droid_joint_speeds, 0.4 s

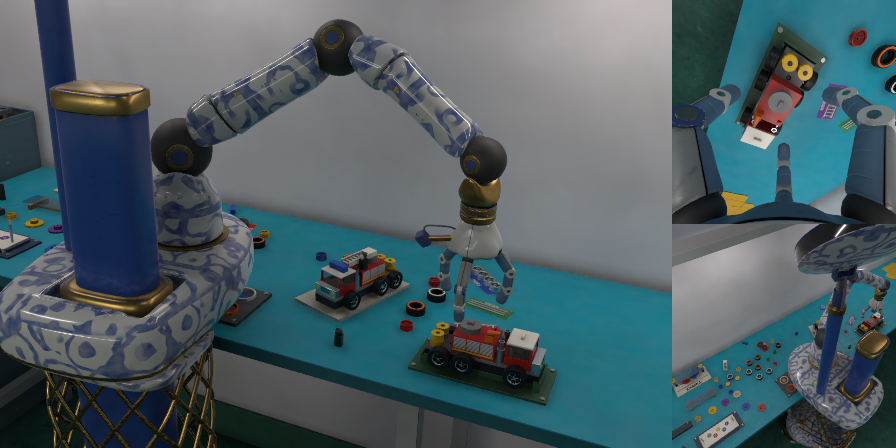R joints 63 52 -41 83 38 60 -107, 82 -541 140, 3 0 -100, 100 -10 3, 99, tips 0 -61 147, 49 28 147, -48 28 147. Torso joints 587. Base. Camera -1096 -694 757, 87 30 -39, 33 -94 2

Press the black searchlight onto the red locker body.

[-0.11, -0.19, -0.04, 0.35, -0.03, -0.14, -0.01, 0.51, 0.000, 0.025, 0.000, -0.029, -0.018, 0.000, 0.030, -0.017, 0.000, 0.000, 0.000, 0.000, 0.000]
